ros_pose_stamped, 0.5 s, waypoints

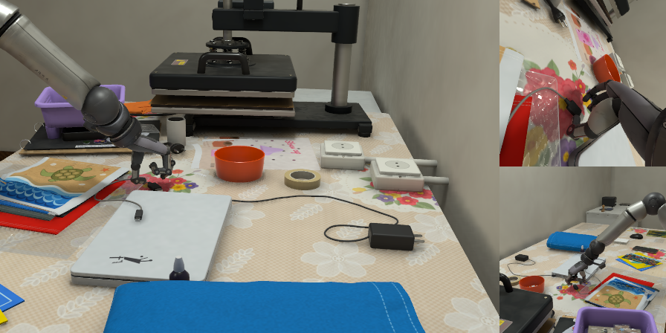R 484 -443 15, 1 -6 -100, 100 -8 2, 19, tips 13 17 91, 14 61 92, 5 37 62, -8 34 55. Camera 5 -1340 430, 59 72 -35, 78 -63 2
pose: {position: {x: 0.4842, y: -0.4429, z: 0.0151}, orientation: {x: 0.733, y: 0.679, z: -0.018, w: 0.028}}
gripper: {position: 0.0195}
thumb: {thumb_x: 0.0133, thumb_y: 0.0169, thumb_z: 0.0909}
index: {index_x: 0.0140, index_y: 0.0614, index_z: 0.0918}
middle: {middle_x: 0.0053, middle_y: 0.0367, middle_z: 0.0621}
ring: {ring_x: -0.0082, ring_y: 0.0339, ring_z: 0.0553}

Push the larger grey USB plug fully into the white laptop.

pose: {position: {x: 0.4866, y: -0.4434, z: 0.0018}, orientation: {x: 0.735, y: 0.677, z: -0.022, w: 0.029}}
gripper: {position: 0.0193}
thumb: {thumb_x: 0.0134, thumb_y: 0.0171, thumb_z: 0.0909}
index: {index_x: 0.0141, index_y: 0.0613, index_z: 0.0918}
middle: {middle_x: 0.0053, middle_y: 0.0361, middle_z: 0.0624}
ring: {ring_x: -0.0081, ring_y: 0.0339, ring_z: 0.0554}
